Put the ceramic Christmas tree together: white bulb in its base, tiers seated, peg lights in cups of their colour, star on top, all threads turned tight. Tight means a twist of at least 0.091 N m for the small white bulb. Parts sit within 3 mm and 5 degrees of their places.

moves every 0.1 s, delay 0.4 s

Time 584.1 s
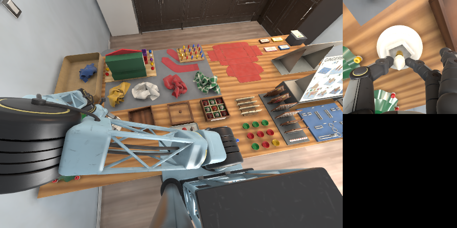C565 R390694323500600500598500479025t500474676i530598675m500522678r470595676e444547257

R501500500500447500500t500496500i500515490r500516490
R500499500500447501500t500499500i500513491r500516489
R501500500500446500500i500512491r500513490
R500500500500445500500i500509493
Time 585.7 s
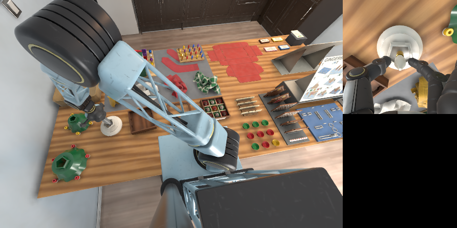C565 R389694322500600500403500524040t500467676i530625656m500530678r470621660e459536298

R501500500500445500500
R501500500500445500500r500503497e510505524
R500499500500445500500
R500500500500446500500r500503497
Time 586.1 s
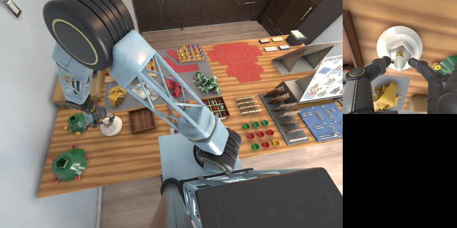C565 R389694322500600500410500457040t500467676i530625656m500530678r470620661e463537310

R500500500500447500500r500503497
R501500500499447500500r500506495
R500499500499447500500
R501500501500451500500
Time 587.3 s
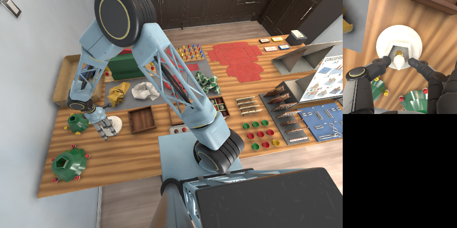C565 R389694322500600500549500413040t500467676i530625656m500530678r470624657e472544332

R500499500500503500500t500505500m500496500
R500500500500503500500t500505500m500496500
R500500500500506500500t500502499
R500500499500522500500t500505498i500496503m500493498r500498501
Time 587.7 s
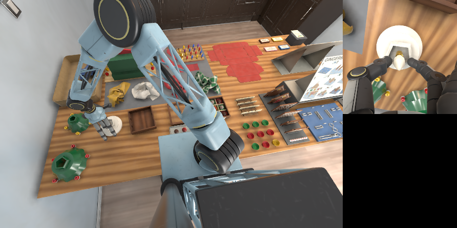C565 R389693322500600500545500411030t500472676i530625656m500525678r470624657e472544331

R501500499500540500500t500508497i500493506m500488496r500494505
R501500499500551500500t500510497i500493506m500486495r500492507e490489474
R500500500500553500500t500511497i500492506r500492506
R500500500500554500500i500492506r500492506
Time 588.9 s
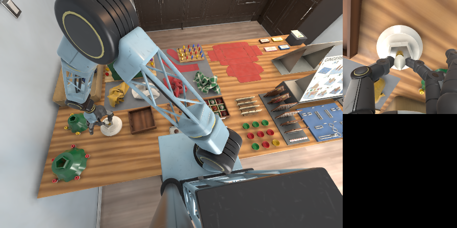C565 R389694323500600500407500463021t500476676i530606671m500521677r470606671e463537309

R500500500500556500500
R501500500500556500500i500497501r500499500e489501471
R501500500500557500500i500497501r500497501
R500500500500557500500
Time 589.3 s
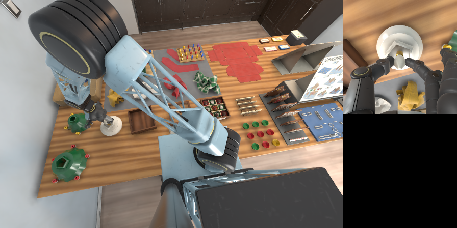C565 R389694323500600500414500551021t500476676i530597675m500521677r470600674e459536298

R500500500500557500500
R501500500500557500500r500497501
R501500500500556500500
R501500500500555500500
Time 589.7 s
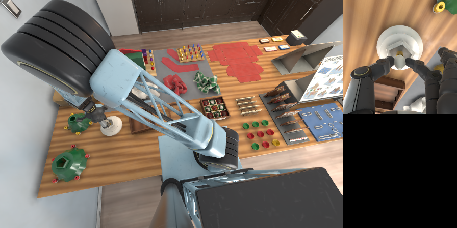C565 R389694323500600500467500594021t500476676i530594676m500521677r470597675e455537287

R501500500500554500500
R501500500500554500500e489510471
R501500500500554500500
R500500500500553500500
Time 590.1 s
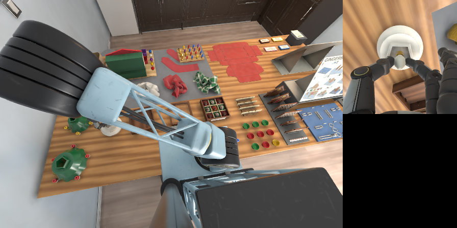C565 R389694323500600500544500590021t500476676i530594676m500521677r470595676e451539276

R501500500500549500500
R500500500500532500500
hold
hold
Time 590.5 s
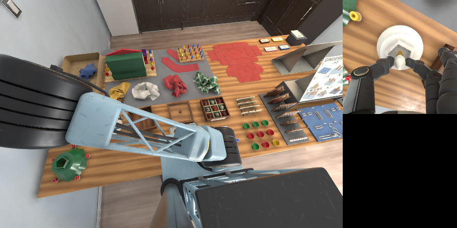C565 R389694323500600500597500526021t500476676i530594676m500521677r470594676e447543265

hold
R501500500500502500500t500515495i500503499m500479492r500502499
R501501500500505500500t500520492i500502499m500471487
R501501500500510500500r500501500
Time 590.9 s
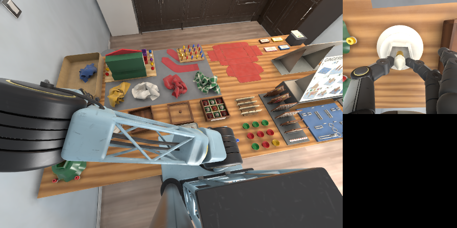C565 R389694323500600500600500507021t500476676i530594676m500521677r470594676e446545262

R501501500500514500500t500521492i500499500m500470487
R501500500500511500500r500499501
hold
hold
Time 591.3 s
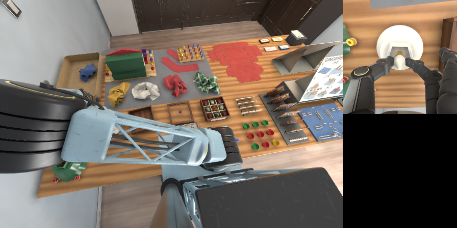C565 R389695323500600500600500500020t500477676i530596676m500520677r470596675e445545261

Rt500516494m500477490
Rt500505500i500504498m500490497r500503498
Rt500469506i500512494m500523506r500511493
Rt500433498i500518488m500566499r500512492
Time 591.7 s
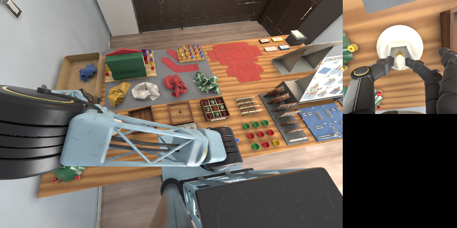C565 R389695323500600500600500491020t500477676i530595676m500520677r470595676e445546259

R500501500t500412483i500515490m500593485r500518488
Rt500433482i500511492
Rt500460481i500509493r500512491
Rt500478485m500518489
hold
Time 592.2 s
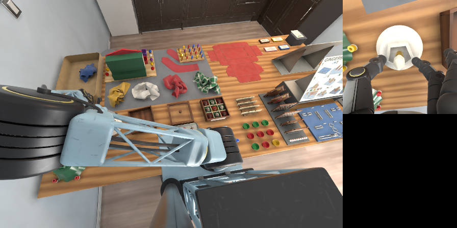C565 R390695323500600500600500491124t500426679i530610667m500573681r470607669e445546259

hold
hold
R493496490499496500500t500507506i500496502m500496501r500496502
R484491478499491500500t500512510i500492505m500492504r500492505
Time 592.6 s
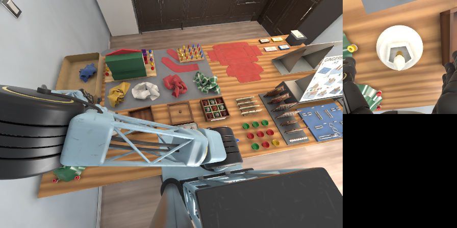C565 R390695323500600500600500491152t500385660i530618661m500617662r470618660e445546259

R474485464499483500500i500489507m500489506r500489507
R469483455499477499500t500505504i500489507m500493504r500489507
R465483450498473499500t500504503i500497501m500496503r500497502e502500480
R464486448498471499500i500497502m500496504r500497502
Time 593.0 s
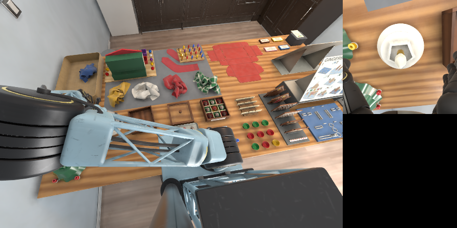C565 R387693319500600499600500496152t500386661i530615662m500614662r470615662e445545258

R464489448498470499500t500501500m500501499r500499500
R464490449498469499500t500504502i500496502m500498500r500496502
R463494449498469498500t500500501i500499501m500498501r500498501
R461498449498469498500t500500501r500501500
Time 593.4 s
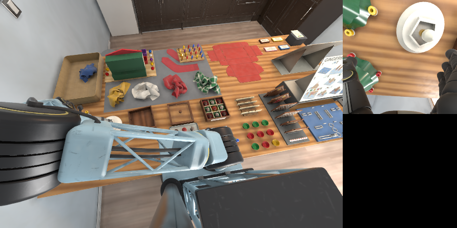C565 R373687299502600498595499532152t500392666i530607667m500608667r470607667e446545251

R460504450498469498500t500505503i500498501m500496503r500498501
R460508452498471499500t500501500i500500501m500501500r500501500
R463513458499475499500t500501500i500499500m500501499
R468516465499479500500t500497498m500501500r500500501
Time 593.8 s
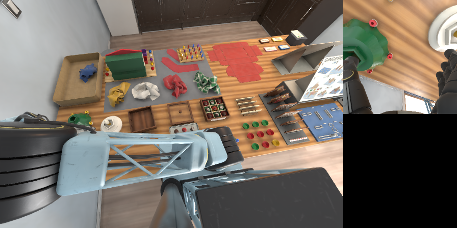C565 R358684279506600497572497569152t500393667i530605668m500606668r470605668e443551246

R476515476499484500500t500498499r500499501
R484512485499490500500m500499501
R493507494499495500500
hold
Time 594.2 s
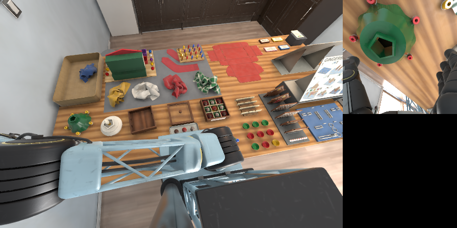C565 R343689261510599499542497591152t500395668i530604669m500605668r470606668e436564243

R500499501500500501500
hold
R500500500i500500501
R500507500
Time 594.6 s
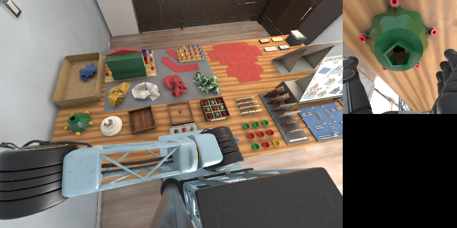C565 R339692257511599499532497595152t500393667i530604669m500605669r470605669e433570243

R500519499500501500500
R499529498500502500500e494518496
R500532499
R500527500
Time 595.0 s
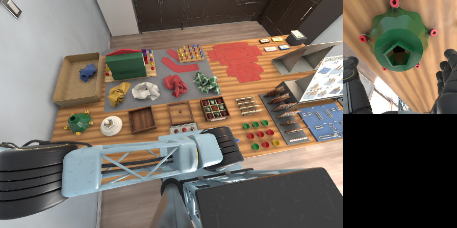C565 R338694257510599499533497594152t500393667i530605669m500605669r470605669e432570243

R501521500
R500513500
hold
hold
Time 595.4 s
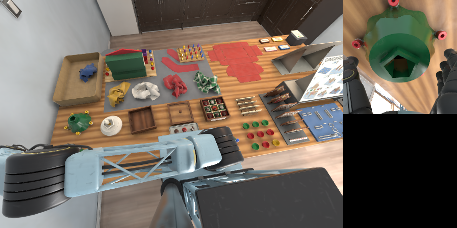C565 R338705257510599499534497594152t500393667i530604670m500605669r470605669e430577242

hold
hold
Ri500498501m500498501r500498501
Rt500504503i500494504m500495504r500494504
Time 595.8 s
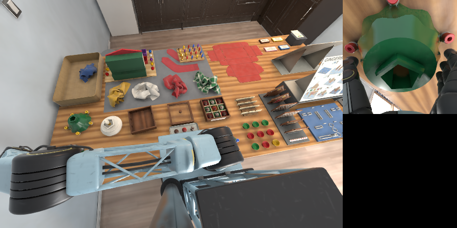C565 R338708257510599499534497594152t500393667i530604670m500605669r470605669e429579242

Rt500508505i500491506m500492506r500491506
Rt500511507i500489507m500489507r500489507
Rt500511507i500488506m500488506r500488506
Rt500510505i500488503m500488504r500488504
Rt500497498i500501500m500488502r500489502
Rm500502499r500490500
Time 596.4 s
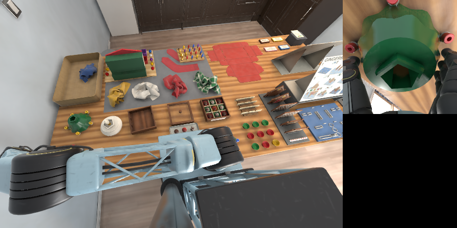C565 R338708257510599499534497594152t500399671i530597675m500598674r470597674e429579242

Rt500505503i500494503m500495503r500499501
Rt500517508i500487504m500492504r500498502
Rt500526511i500483505m500485505r500493504
Rt500527510m500485505r500489504
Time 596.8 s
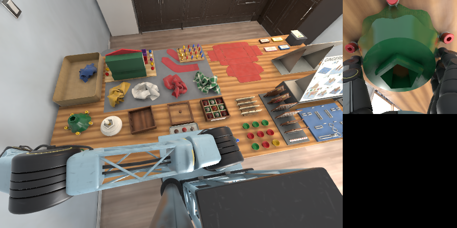C565 R338708257510599499534497594152t500398671i530594676m500590676r470585678e429579243

Rt500528510i500484504m500483504r500488503
Rm500484504
Rt500526510
hold
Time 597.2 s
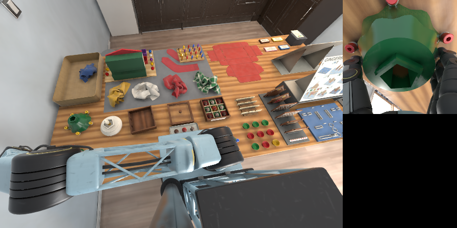C565 R338708257510599499534498594152t500401672i530590677m500591677r470586679e429579243

R501498500
R501489501
R503477503
R510464512501498501500
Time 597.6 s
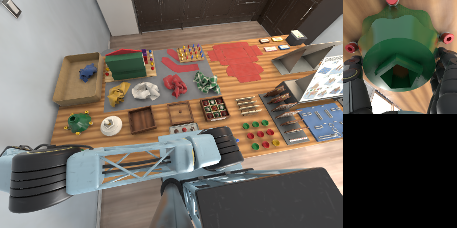C565 R338708257510599498534498594152t500401672i530589677m500590677r470585678e429579243

R518456522501496501500
R525457531501493500500
R529462535500491500500
R532468539500490499500
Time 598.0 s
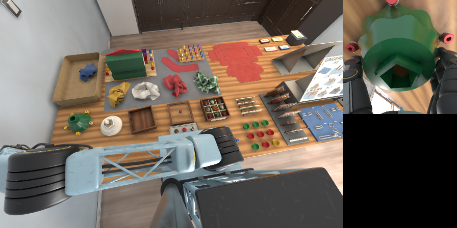C565 R341699260510600499533497594152t500401673i530589677m500590677r470585678e432573243

R533470541500490500500
R534473542501490500500e520467515
R534476541500489500500
R534478543501489499500
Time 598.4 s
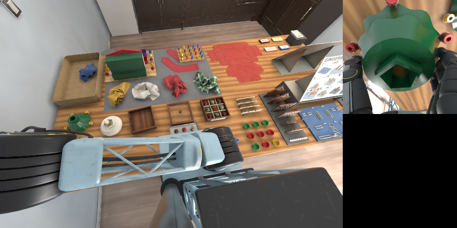C565 R353685274510600501521497598152t500401673i530589677m500590677r470585678e439555249

R535480544500489499500
R535483544500489499500
R536485544500489500500
R536489545501490500500
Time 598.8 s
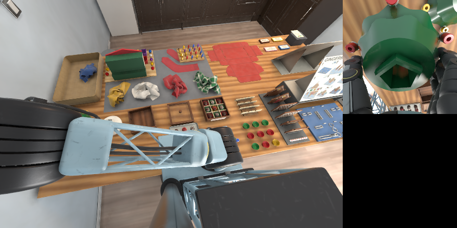C565 R365677289509600502507497600152t500401673i530589677m500590677r470585678e448542256

R536493545501490500500
R532500541501491499500
R528506536500492499500
R519511524500494500500
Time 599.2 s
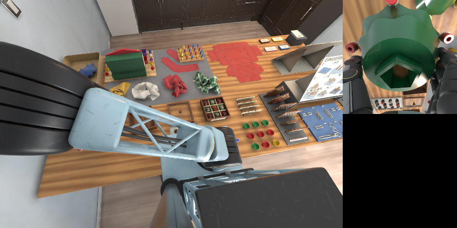C565 R379672307509600503491497600152t500401673i530589677m500590677r470585678e456533266

R512512514500496500500
R504507505
R501502501
hold
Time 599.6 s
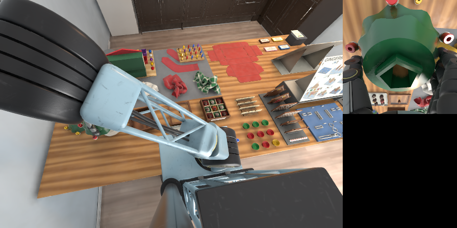C565 R390675322509600504480498598152t500401673i530589677m500590677r470585678e460530274

hold
R500510500
R500522501500501500500e487513501
R501533501e482518502
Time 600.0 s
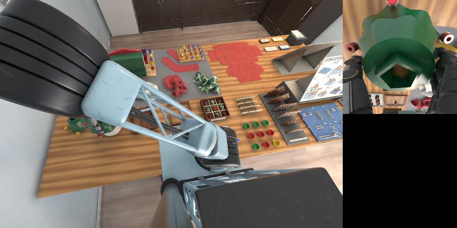C565 R391677323509599505478497598152t500401673i530589677m500590677r470585678e459531276

R500534500
R501527500
R501518500
R501511500
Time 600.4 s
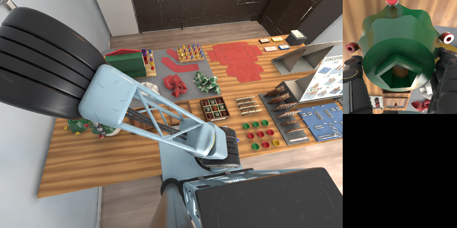C565 R391685323509599504479498598152t500401673i530589677m500590677r470585678e454535276

R500508499
R500507500
R500506500t500528510r500490503
hold
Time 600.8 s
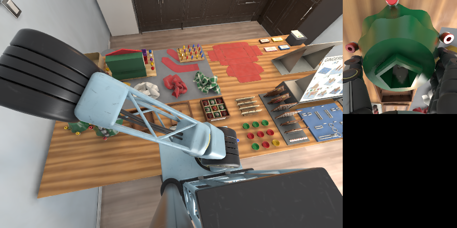C565 R391695323509599505479497598152t500401673i530589677m500590677r470585678e450541278

R501501499
hold
hold
R500498500500500500500
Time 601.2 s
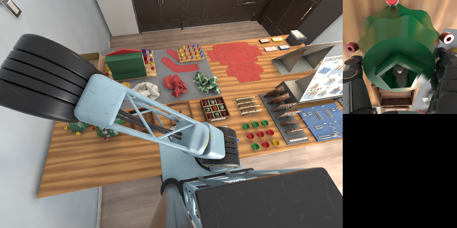C565 R391698323509599504479498598152t500401673i530590677m500590677r470586678e448542278

hold
hold
hold
R501500500t500524509i500485505m500485505r500490503
Rt500511504i500493502m500493502r500496501
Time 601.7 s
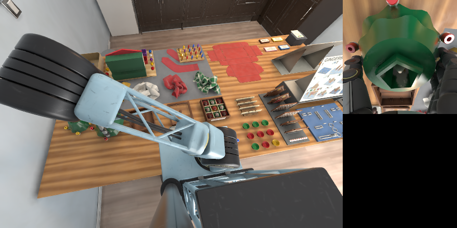C565 R391698323510599503479499598152t500402673i530590677m500591677r470586678e448542279

Rt500499500i500501500m500501500r500501500
hold
Rt500499500m500501500
Ri500500501r500500501
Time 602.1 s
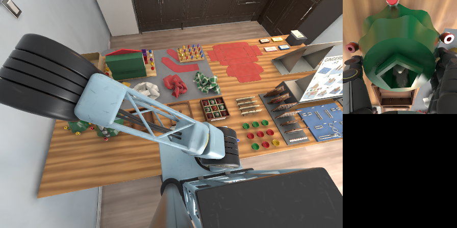C565 R391698323510599503479499598152t500401672i530590677m500591676r470586678e448542279

Rt500499499i500501500m500502500r500501500
Rt500496497i500505498m500505498r500507498
Rt500494495i500509495m500507496r500510495
R500499500t500493495i500512493m500508495r500513493
Rt500494496m500508495r500511493
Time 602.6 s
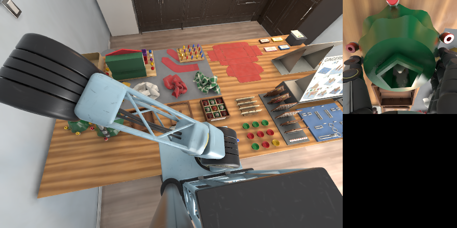C565 R391698323509599504479498598152t500399672i530593676m500593676r470588678e448542279

Rt500498498i500505497m500506496
Ri500501499
hold
hold
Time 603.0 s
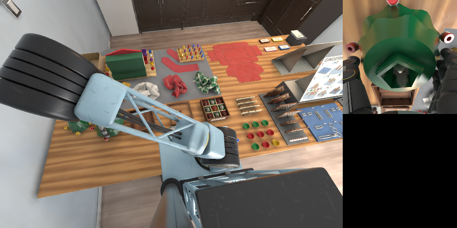C565 R391698323509599504479498598152t500394668i530602671m500600672r470599673e448542279

R501492499
R501482499
R498474500501499501500
R495472501t500500501
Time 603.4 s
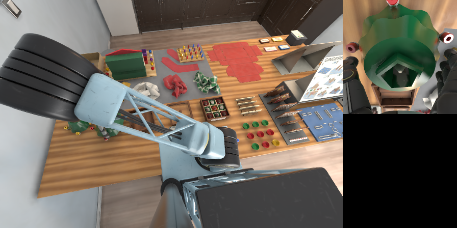C565 R391698323509599504479498598152t500393667i530605669m500605669r470604669e448542279

R480476502500496501500
R463481504499493502500
R448490505498490502500t500501500
R441498506498489503500
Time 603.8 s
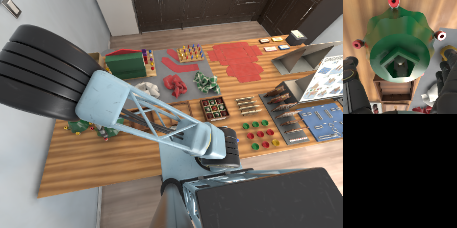C565 R390689323508600505478497598152t500393666i530605669m500605669r470604669e452537277

R439505505499489503500
R438509506499489504500
R438512505498489504500
R439514507498489504500
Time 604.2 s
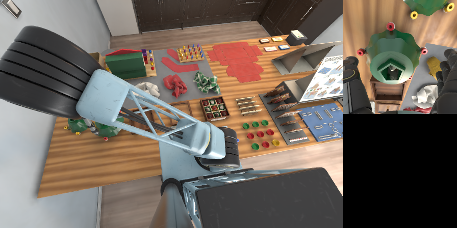C565 R368684325505600504465498594152t500394667i530605669m500605669r470604669e448543281

R445513506499492503500e475549511
R452511504499495503500
R462508502
R473505503
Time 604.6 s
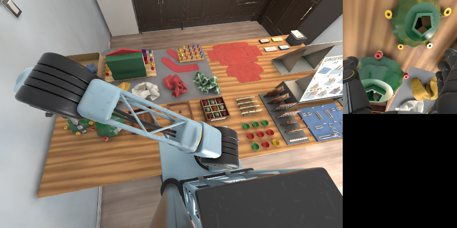C565 R343689328501600502451499587152t500394667i530605669m500605669r470604669e437561287

R485503501
R494501500
hold
hold
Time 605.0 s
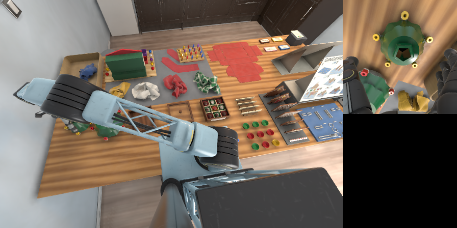C565 R330692329500600501449499586152t500394667i530605669m500605669r470604669e430578290

hold
Rr500501500
Rt500502502i500504498m500497502r500505498
Rt500507505i500511494m500492505r500508496
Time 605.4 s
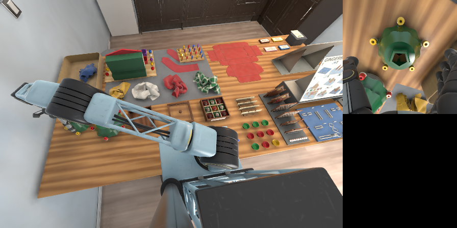C565 R328692329499600501449499586152t500394667i530605669m500605669r470605669e430579291

Rt500512508i500517490m500488508r500512493
Rt500512508i500512492m500488508r500515490
Ri500507495m500492505
Ri500505496r500508494
Rt500503501
hold
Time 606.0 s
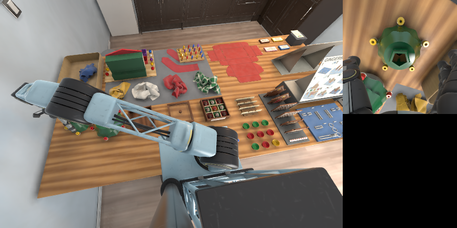C565 R328692329499600501449499586152t500402673i530620661m500595676r470617663e430579291

R501503500t500503500m500497500
R501515500t500505500m500494500
R502527500
R501533500t500503501i500499501m500495502r500499501
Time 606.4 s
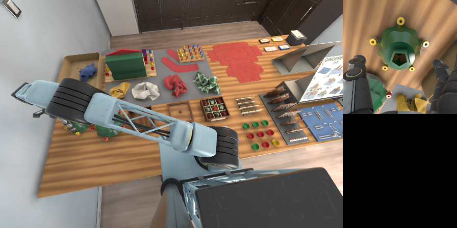C565 R328692329499600501449499586152t500407676i530625657m500591678r470625657e430579291

R501529501t500499500i500499500m500500499r500499500
R501523501t500501500m500498500
R501516501t500506502i500498502m500491502r500497503
R500508500t500499500i500500501m500501500r500500501
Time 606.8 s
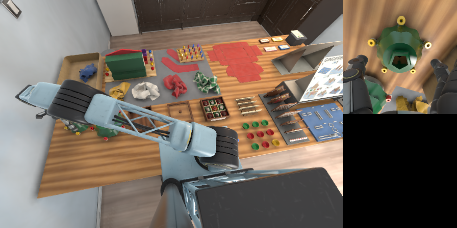C565 R329699329499600501449499586150t500412676i530625657m500585678r470625657e428584291

Rt500499499i500501499r500501499
Rt500498498
Rt500500499i500503498r500502498
Ri500504497
